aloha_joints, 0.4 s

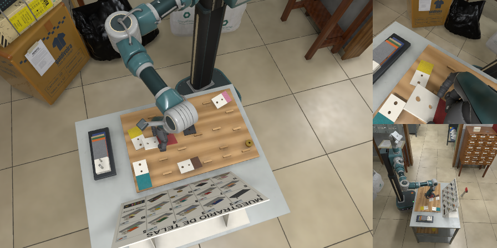R joints 54 83 -59 89 -103 106 21, 388 -562 132, 28 -33 -90, -93 14 -34, 28, tips 16 18 107, 16 77 108, 6 45 62, -10 43 56, -22 42 51. Torso joints 677. Base. Camera 694 -665 946, -35 25 -90, 53 85 3
[0.941, 1.449, -1.028, 1.551, -1.804, 1.842, 0.364, 0.29, 0.016, 0.018, 0.107, 0.016, 0.077, 0.108, 0.006, 0.045, 0.062, -0.010, 0.043, 0.056, -0.022, 0.042, 0.051, 0.677, 0.000, 0.000, 0.000]

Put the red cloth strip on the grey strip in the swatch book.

[0.896, 1.520, -1.092, 1.592, -2.072, 1.807, -0.033, 0.13, 0.016, 0.029, 0.104, 0.018, 0.065, 0.104, 0.006, 0.045, 0.062, -0.010, 0.043, 0.056, -0.021, 0.041, 0.052, 0.677, 0.000, 0.000, 0.000]
